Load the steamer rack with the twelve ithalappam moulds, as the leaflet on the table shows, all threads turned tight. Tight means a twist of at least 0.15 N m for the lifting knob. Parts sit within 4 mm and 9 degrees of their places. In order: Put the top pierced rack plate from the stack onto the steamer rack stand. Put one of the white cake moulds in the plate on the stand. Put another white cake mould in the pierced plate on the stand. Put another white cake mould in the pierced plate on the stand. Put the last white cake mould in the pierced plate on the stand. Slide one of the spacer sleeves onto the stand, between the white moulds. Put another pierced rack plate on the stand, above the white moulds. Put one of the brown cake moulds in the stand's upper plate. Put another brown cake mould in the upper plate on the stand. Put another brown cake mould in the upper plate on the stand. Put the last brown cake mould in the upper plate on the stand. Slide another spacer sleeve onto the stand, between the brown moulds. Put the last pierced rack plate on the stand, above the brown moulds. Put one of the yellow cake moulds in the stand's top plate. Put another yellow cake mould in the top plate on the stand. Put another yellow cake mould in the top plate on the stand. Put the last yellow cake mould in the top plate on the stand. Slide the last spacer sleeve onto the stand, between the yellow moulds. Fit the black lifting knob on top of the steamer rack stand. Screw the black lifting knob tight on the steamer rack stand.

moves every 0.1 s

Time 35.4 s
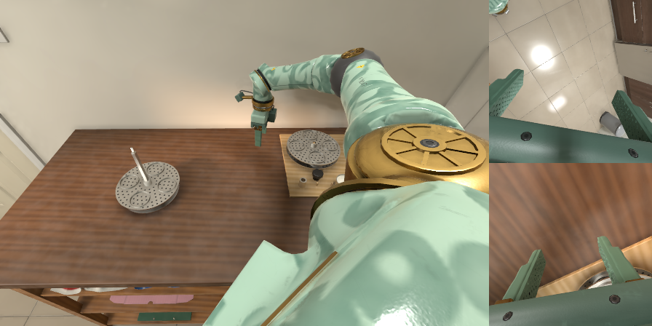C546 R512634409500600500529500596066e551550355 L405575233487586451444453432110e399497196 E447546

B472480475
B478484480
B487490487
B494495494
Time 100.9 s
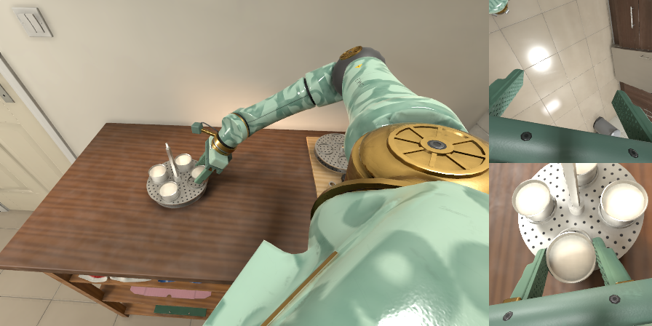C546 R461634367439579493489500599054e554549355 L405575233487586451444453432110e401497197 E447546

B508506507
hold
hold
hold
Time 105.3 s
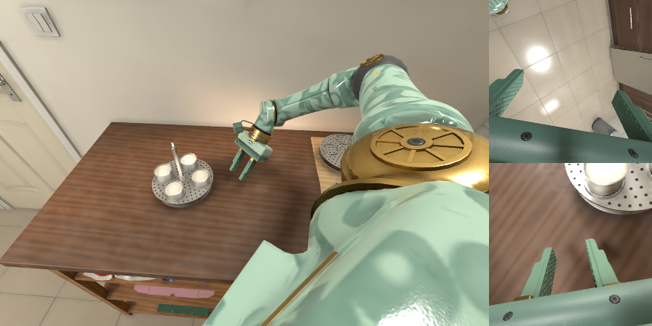C546 R492638370452579462438500579038e562552352 L405575233487586451444453432110e400497196 E447546

B487491491
B481486485
B475482481
R501500500 B470479477
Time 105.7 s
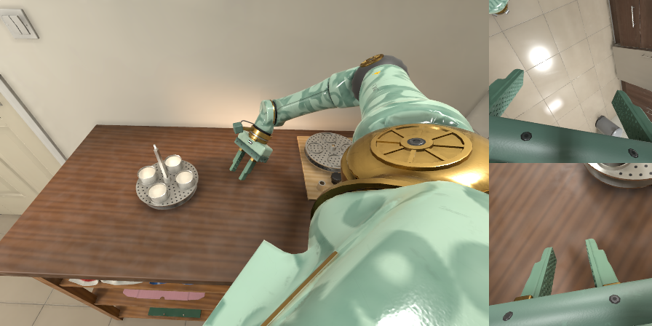C546 R492638370452579462438500579038e562552352 L405575233487586451444453432110e400497196 E447546

B466476475
B464474473
B463473472
B463474472
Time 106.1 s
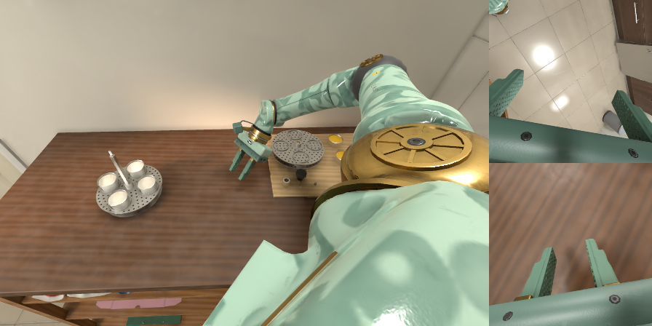C546 R491638370452579462438500579038e562552352 L405575233487586451444453432110e399497196 E447546

B465476474
B468478477
B473480480
B479484484
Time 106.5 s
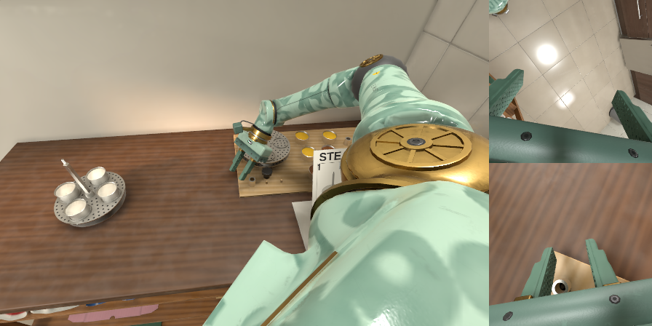C546 R491638370451579462438500579038e561552352 L405575233487586451444453432110e399497196 E447546

B485489488
B491494493
hold
hold
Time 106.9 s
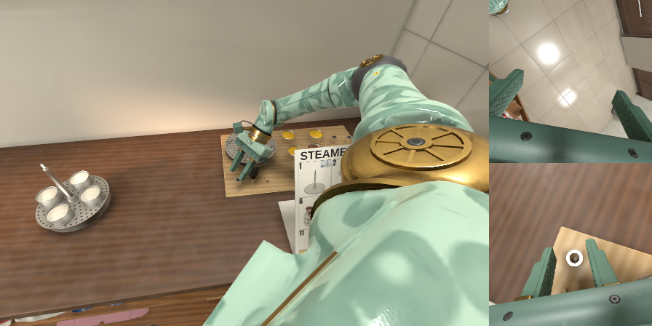C546 R491638370451579462438500579038e561552352 L405575233487586451444453432110e399497196 E447546

hold
hold
hold
hold
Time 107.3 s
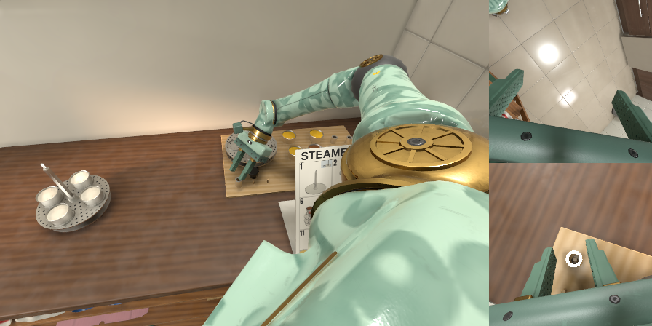C546 R491638370452579462438500579038e562552352 L405575233487586451444453432110e399497196 E447546

hold
hold
hold
hold
R500504500
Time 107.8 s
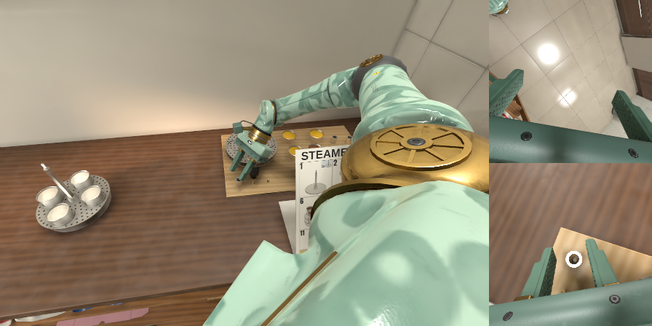C546 R491638370452579462438500579038e562552352 L405575233487586451444453432110e400497196 E447546

R500510500
R501516500
R501518500
R501517500
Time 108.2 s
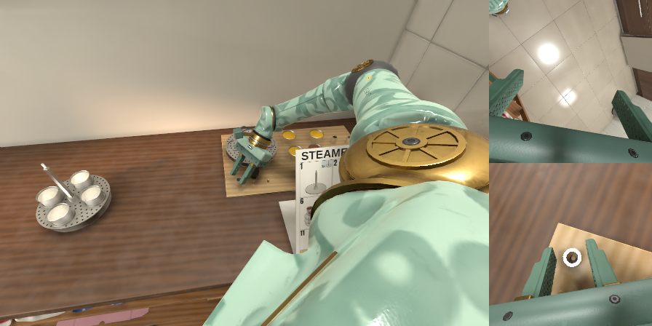C546 R492643370452579462438500579038e559555352 L405575233487586451444453432110e400497196 E447546

R500514499
hold
R500502500
hold
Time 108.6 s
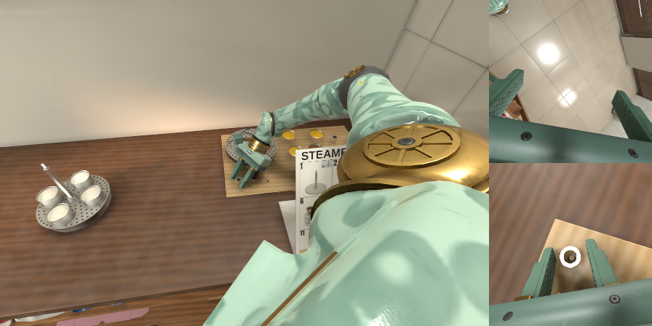C546 R492648370452579462438500579038e557557352 L405575233487586451444453432110e400497196 E447546

hold
R500500499500500500476
hold
hold
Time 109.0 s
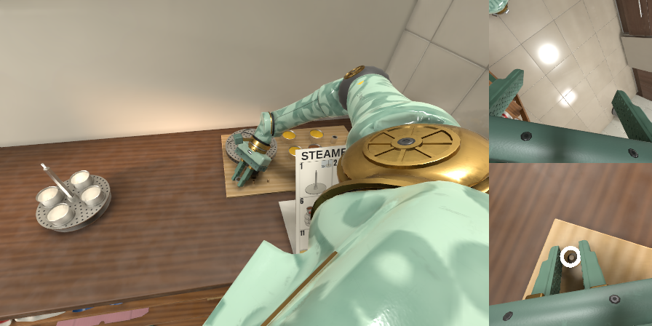C546 R492648370452579462438500579021e557557352 L405575233487586451444453432110e400497196 E447546

hold
R501498500
R501491500
R499483500500500500490
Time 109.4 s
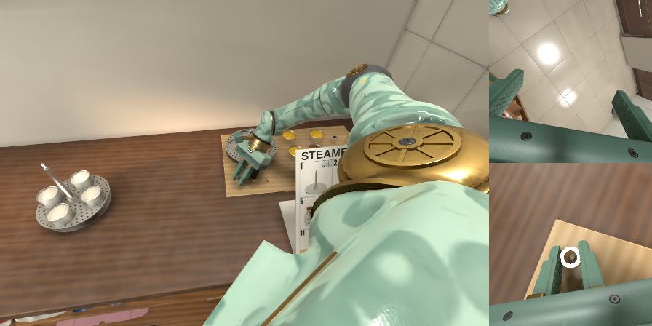C546 R492647370452579462438500579021e558556352 L405575233487586451444453432110e400497196 E447546

R492474500500502500500
R484467500500504500500
R474463499500506500500
R467461500500507500500
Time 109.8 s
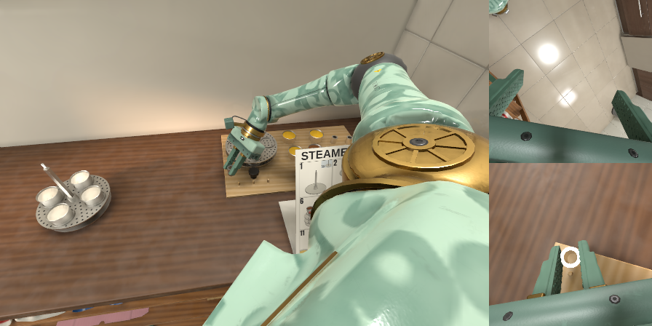C546 R484632370449579465444500583021e561551352 L405575233487586451444453432110e400497196 E447546

R463461500500508500500
R461461500500509500500
R461462500500510501500
R460462501500510501500e487490505
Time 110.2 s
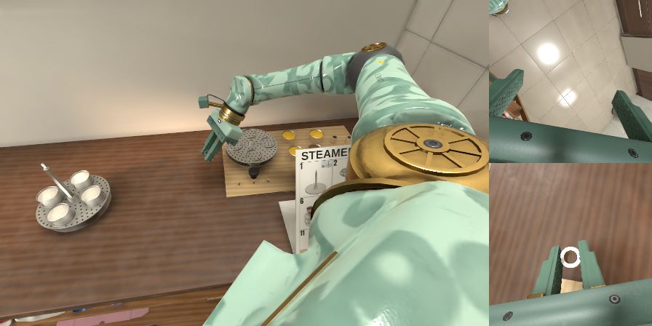C546 R467616370445579472455500589021e559548353 L405575233487586451444453432110e400497196 E447546

R461463501500509501500e483489506
R461463500500509500500
R464466500500509500500
R469470500500508500500
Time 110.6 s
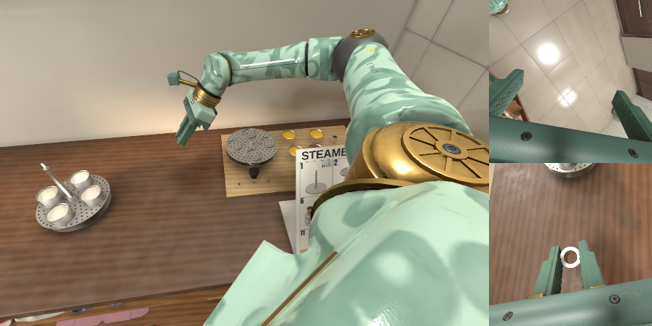C546 R452601370442579479467500594021e551543356 L405575233487586451444453432110e400496196 E447546

R477477500500506501500
R484484500500504501500
R492492500
R497496500
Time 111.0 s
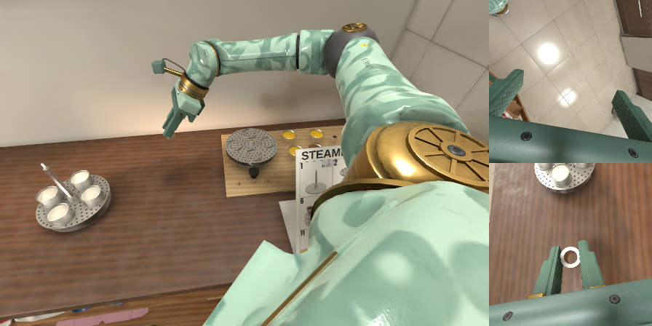C546 R446596370440578482471500596021e547541356 L405575233487586451444453432110e400496196 E447546

R500499500
hold
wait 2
B501501501
B504503503
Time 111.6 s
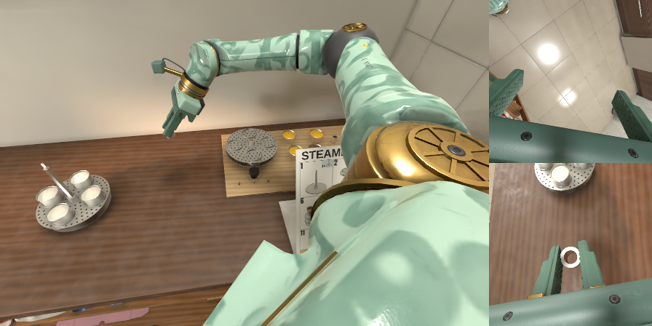C546 R446595370440578482471500596021e546541356 L405575233487586451444453432110e400496196 E447546

B507506506
B511509509
B515512511
B519515514
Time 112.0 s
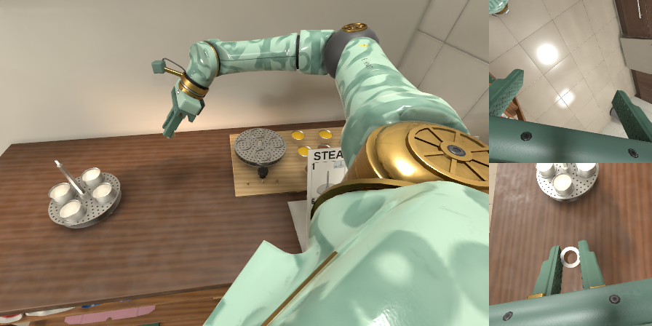C546 R446595370440578482471500596021e544541357 L405574233487586451444453432110e398496196 E447546

B522517517
B524519519
B526520520
B527522521
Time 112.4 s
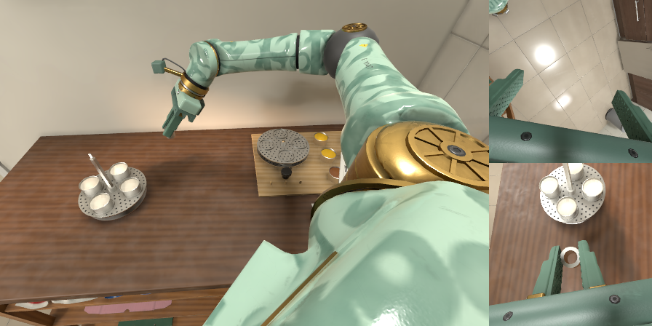C546 R446595370440578482471500596021e546541356 L405575233487586451444453432110e400496196 E447546

B528522521
B528522521
B527522521
B525521520
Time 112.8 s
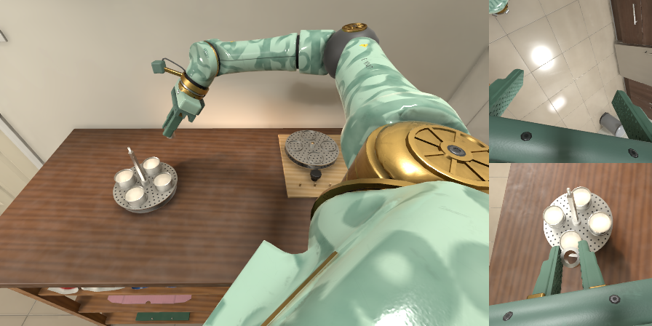C546 R446596370440578482471500596021e547541356 L405575233487586451444453432110e400496196 E447546

B523519519
B521517517
B519514514
B515511511
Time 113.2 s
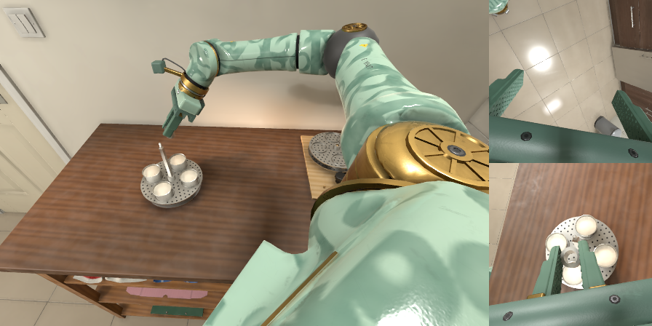C546 R446595370440578482471500596021e547541357 L405575233487586451444453432110e400496196 E447546

B511509509
B507506506
hold
hold
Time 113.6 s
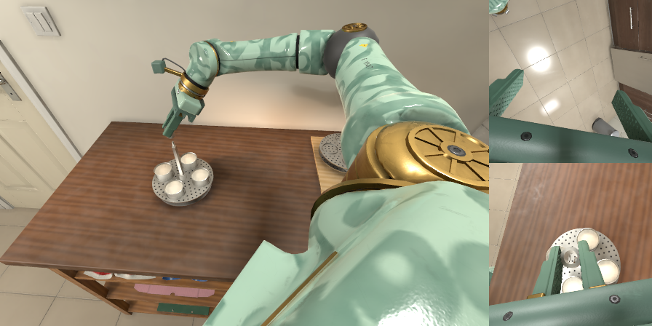C546 R446595370440578482471500596021e547541357 L405575233487586451444453432110e400496196 E447546

hold
hold
hold
R499505500
